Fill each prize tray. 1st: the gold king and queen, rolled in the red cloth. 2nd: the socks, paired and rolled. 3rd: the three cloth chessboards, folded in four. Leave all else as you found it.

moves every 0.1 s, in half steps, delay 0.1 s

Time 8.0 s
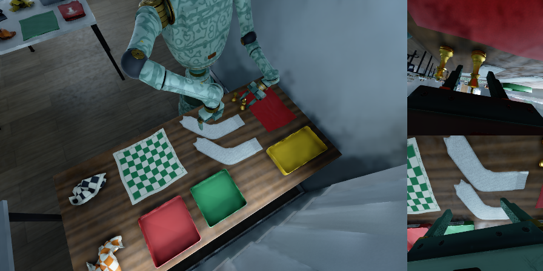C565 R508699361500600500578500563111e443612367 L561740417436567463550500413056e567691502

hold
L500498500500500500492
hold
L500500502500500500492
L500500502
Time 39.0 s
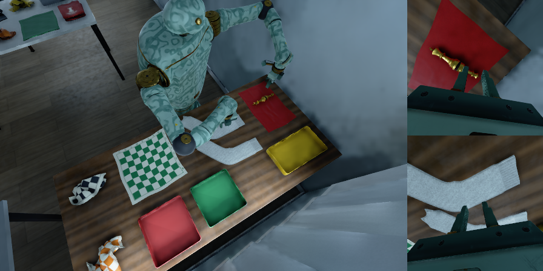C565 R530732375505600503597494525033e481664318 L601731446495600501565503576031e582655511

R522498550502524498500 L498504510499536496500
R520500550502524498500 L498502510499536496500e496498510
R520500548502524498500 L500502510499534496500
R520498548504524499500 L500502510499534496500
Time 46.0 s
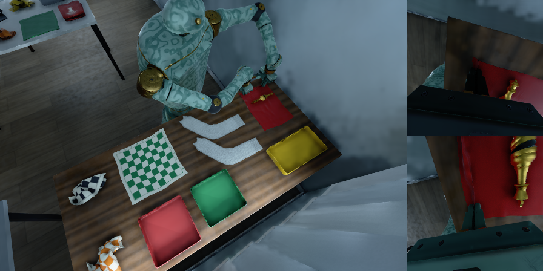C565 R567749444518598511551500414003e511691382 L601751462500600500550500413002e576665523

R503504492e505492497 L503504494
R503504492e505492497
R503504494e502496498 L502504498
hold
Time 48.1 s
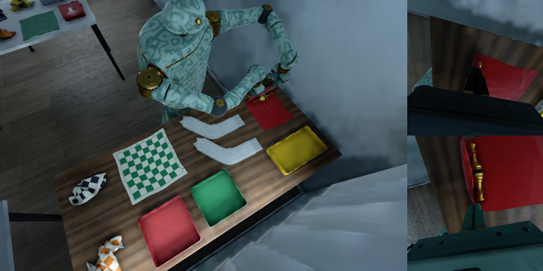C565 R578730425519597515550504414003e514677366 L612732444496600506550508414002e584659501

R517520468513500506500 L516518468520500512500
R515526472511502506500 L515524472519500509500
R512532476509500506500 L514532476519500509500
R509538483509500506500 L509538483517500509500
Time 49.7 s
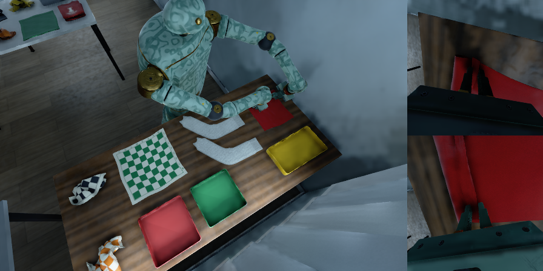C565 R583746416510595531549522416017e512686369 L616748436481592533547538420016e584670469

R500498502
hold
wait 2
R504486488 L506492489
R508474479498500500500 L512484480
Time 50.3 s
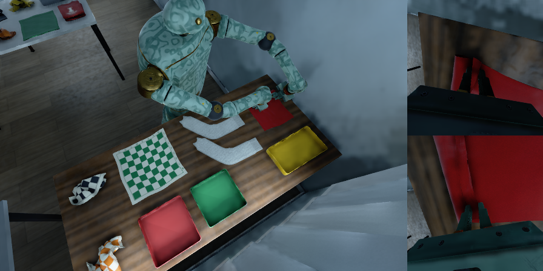C565 R583746417510595531549522416017e512686369 L616748435481592533547538420016e584670469

R500470478494500499500 L509480483494500497500
R489470484492500499500 L504478490491502494500
R480470486492500499500 L501474496487500492500
R474470484492500497500 L499472496485500491500
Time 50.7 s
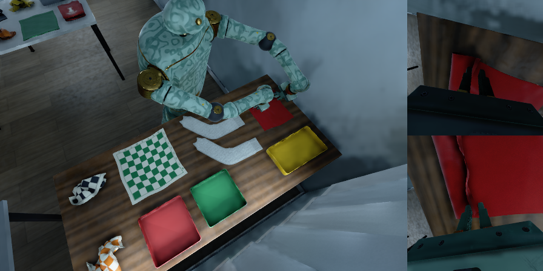C565 R582740412511596527549518415017e511681362 L618744432484594529547533418016e584667470

R467472478492500497500 L497470495483500491500
R460472475492500499500e484494453 L496468497483500491500
R451474476492500499500 L496464499485500491500
R451476478492498499500 L496466501487500494500
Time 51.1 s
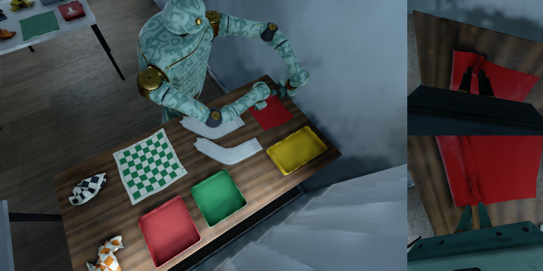C565 R575734407513597521549512414017e508680351 L618737431490598517549520415016e586662481

R468484484 L496478499490500496500
R487494496498500502500 L498492500
hold
hold
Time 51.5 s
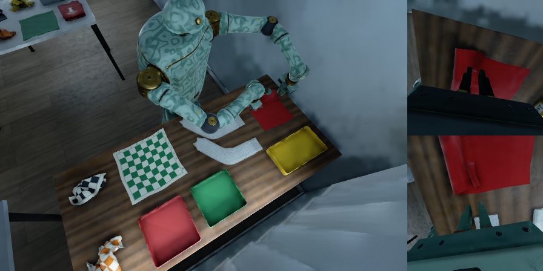C565 R569731405514597518550509414017e506679347 L617733431493599512549514414016e586660485

L476500498496500497497
L452500496493500495500
L446502495491500494500
L450504496490500496500
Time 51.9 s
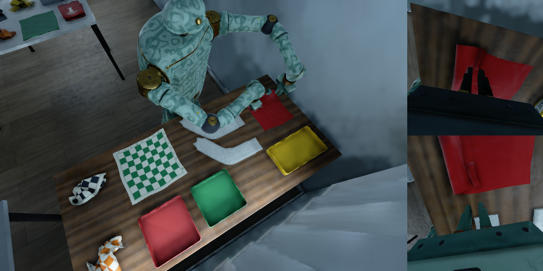C565 R569731405514597518550509414017e506678348 L611734430495600509549510414013e586660491

L456506497490500496500
L462508498493500495500
L468510499492500497500
L471516501494500497500
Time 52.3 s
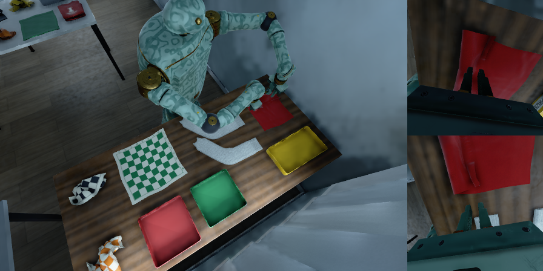C565 R569731405514597518550509414017e506678348 L603735430499600503550503413013e586660495

L477528504e499506508
L481536505
L489524502
L496508501
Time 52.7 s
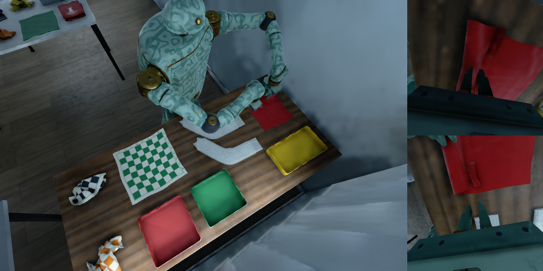C565 R569731405514597518550509414017e506679348 L598742430500600500550500413013e585662497

hold
hold
L500502500
L500504500
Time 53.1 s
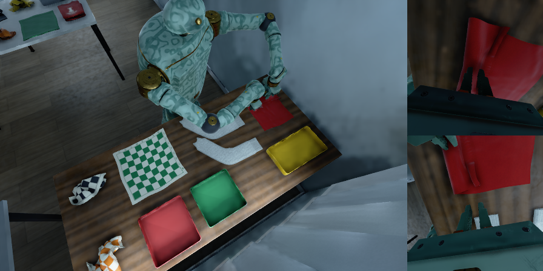C565 R569731405514597518550509414017e506679348 L598742430500600500550500413013e585663497

hold
hold
L495502507
L489502514
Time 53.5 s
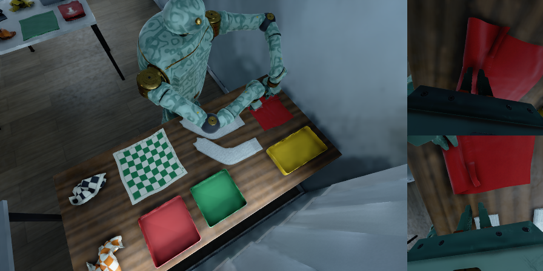C565 R569731405514597518550509414017e506679348 L598742431500600500550500413013e585663498

L486502520
L486504520
L489504518
L489504518
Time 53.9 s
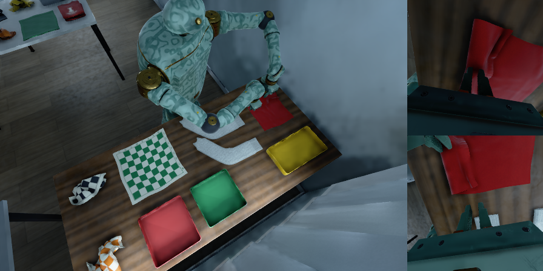C565 R569731405514597518550509414017e506679348 L595742435500600500550500413013e584663502

L489502518
L488502520
L488502520
L489502518
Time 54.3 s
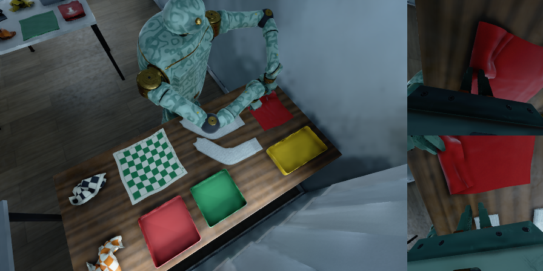C565 R569731405514597518550509414017e506679348 L593742438500600500550500413013e583662506

L492504511
hold
hold
hold
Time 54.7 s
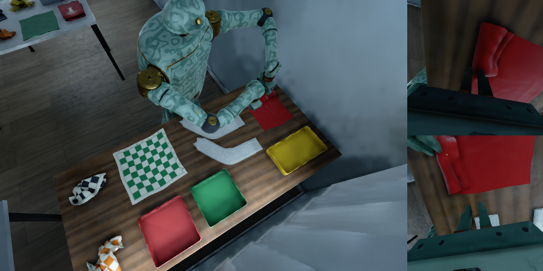C565 R569731405514597518550509414017e506679348 L593742440501600500550500413013e583662507

L500480498500500502519
L504460490
L518464466500500500500
L532482443
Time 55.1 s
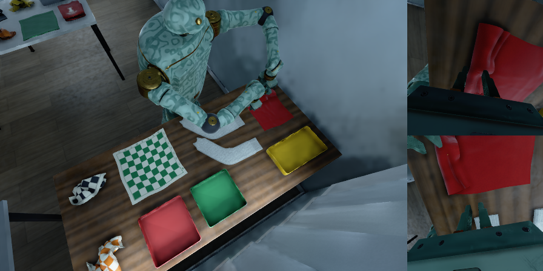C565 R569731405514598518550509414017e506679348 L594737437500600500550500413032e584660505

R500500498 L546494421
L551496411
L547498411501500496500
L541500414501500494500e500502401
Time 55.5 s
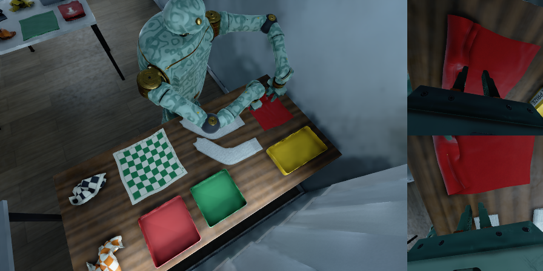C565 R569731405514598518550509414017e506679348 L603736421500600500550501413032e586661491

L536504417503500492500
L534510419504500488500
L529518424506500487500
L528524428506500487500
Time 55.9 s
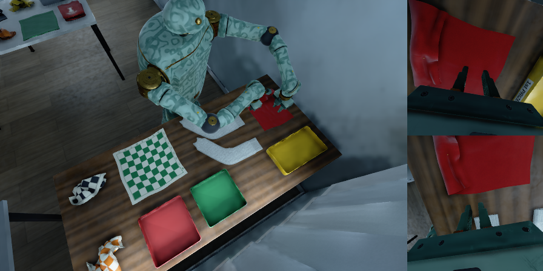C565 R569731405514598518550509414017e506678348 L612739401506600505550501413032e583664464

L527540436507500485500
L525550445507500485500
L517536468
hold
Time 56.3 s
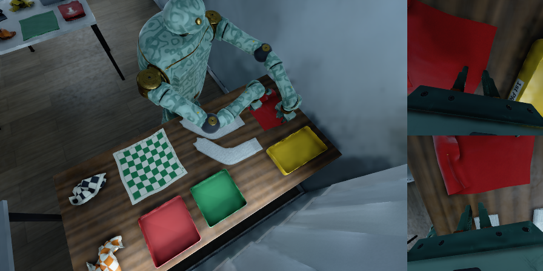C565 R569732405514597518550509414017e506678348 L616747390513599509550501413032e576670447

L502500500499500496500
hold
hold
L500506502
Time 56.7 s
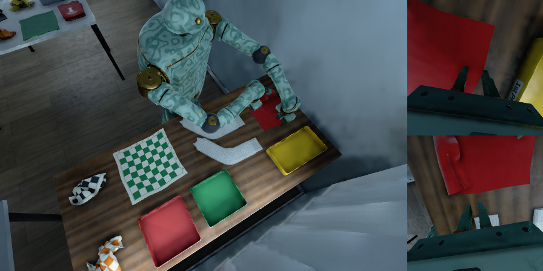C565 R569731405514597518550509414017e506678348 L617747390515598509550500413032e574672445

L499512504
L497514504
L497514504
hold
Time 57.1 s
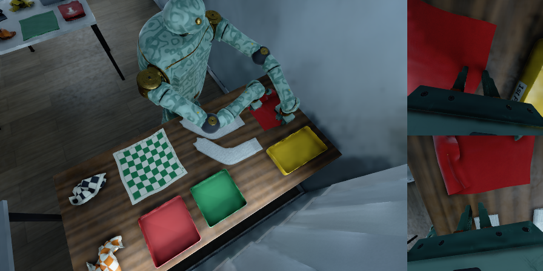C565 R569731405514597518550509414017e506678348 L617750390515598509550500413032e574673445

L498502502
hold
hold
L500502500
L500504500
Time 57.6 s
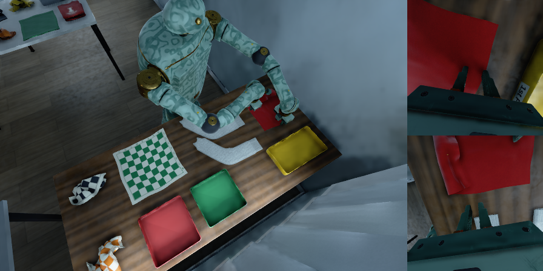C565 R569731405514597518550509414017e506678348 L617751391515598509550500413032e574674445

hold
hold
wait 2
L500504500500500500495
hold
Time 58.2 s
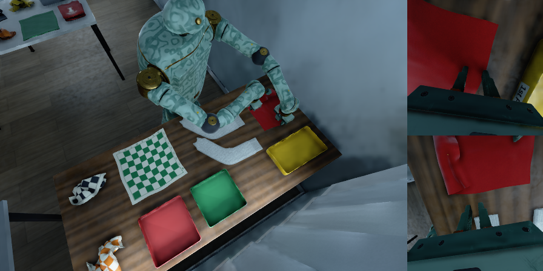C565 R569731405514597518550509414017e506679348 L617751390515598509550500413032e573674445

L498504502500500500495
hold
L500504500500500500495
hold
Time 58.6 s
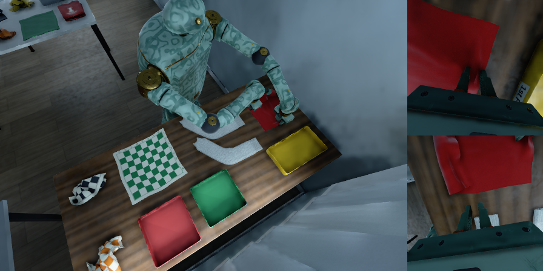C565 R569731405514597518550509414017e506678348 L617751391515598509550500413023e574674445

L500504500500500500495
hold
L498504502500500500496
hold
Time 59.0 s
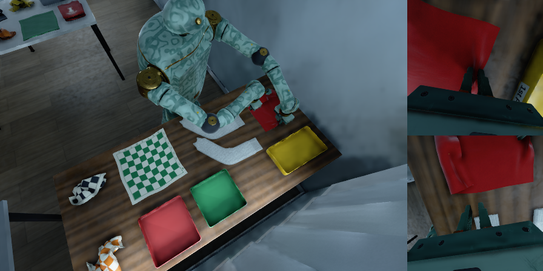C565 R569731405514597518550509414017e506678348 L617751390515598509550500413013e573674445

L500504502500500500497
hold
hold
hold
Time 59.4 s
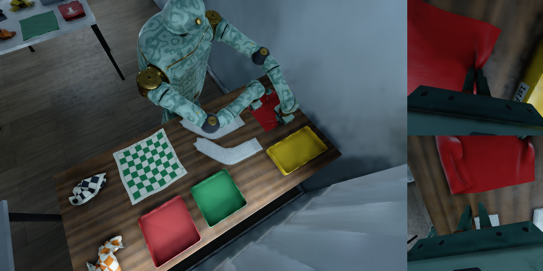C565 R569731405514597518550509414017e506678348 L617751390515598509550500413007e573674445

L492480509503500507497
L485456518504500513500
L482442523506500513500
L479444527504500513500e523460530
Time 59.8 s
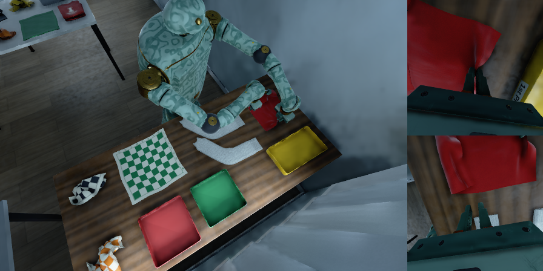C565 R569732405514597518550509414017e506679348 L615747392511599510550503413006e575672448

L479448529500498510500
L480450533495498507500
L481452539491500505500
L481454543491500505500
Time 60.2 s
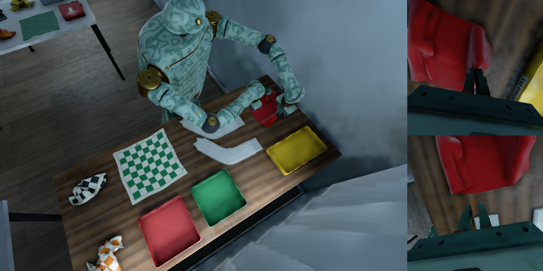C565 R569731405514597518550509414017e506678348 L611734399504600509550506414006e583662462

L478456545493500505500
L478460547493500505500
L478466547491500503500
L478472549491500503500
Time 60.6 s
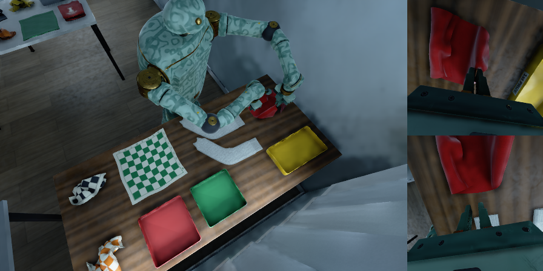C565 R569731405514597518550509414017e506679348 L607726409501600503550502413006e586656478

L475476551494500501500
L473480550494500499500
L471482552494500499500
L471484554494500499500
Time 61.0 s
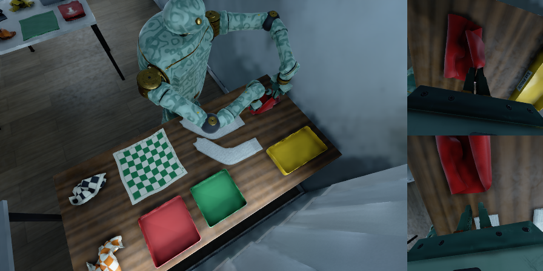C565 R569731405514597518550509414017e506679348 L602721418502600498550497413006e586655489

L471488554496500497500
L469490554494500497500e485490564
L469496552494500497500
L471504550492500497500
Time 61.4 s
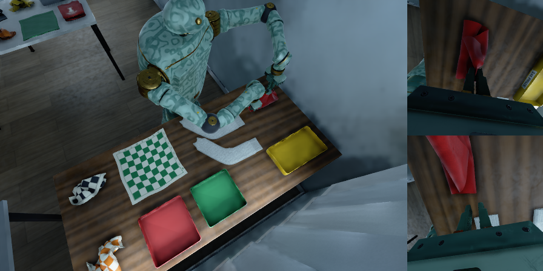C565 R569731405514597518550509414017e506678348 L596719429504600493550492414006e584653504

L471514550492500497500
L472520548492500497500
L472526546491500494500
L472530546491500494500
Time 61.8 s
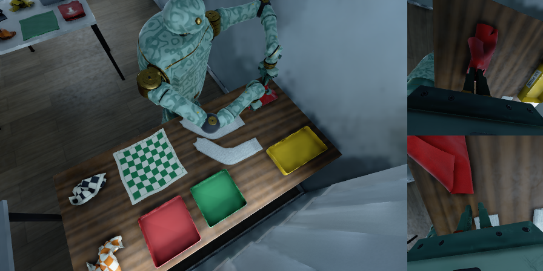C565 R569731405514597518550509414017e506678348 L590721440507599487549485414006e579655518

L474532544492500497500
L477534543492500497500
L477536539491500494500
L477540539491500492500
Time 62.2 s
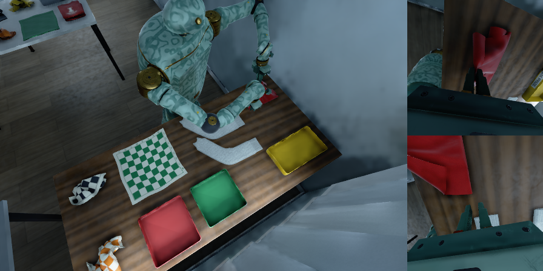C565 R569731405514597518550509414017e506678348 L585728450511598481549478415006e571659531

L480544535491500494500
L483546532491500494500
L486550524491500494500
L487550518493500495500
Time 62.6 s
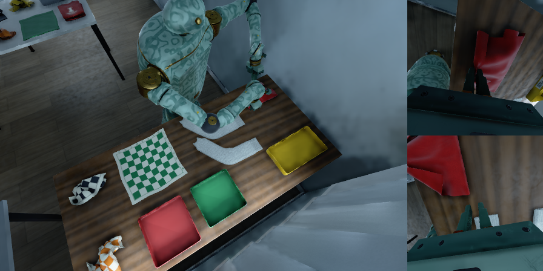C565 R569731405514597518550509414017e506678348 L580739458516595473547469418006e563662540

L492530511
L497510506498500500500
hold
L500498500
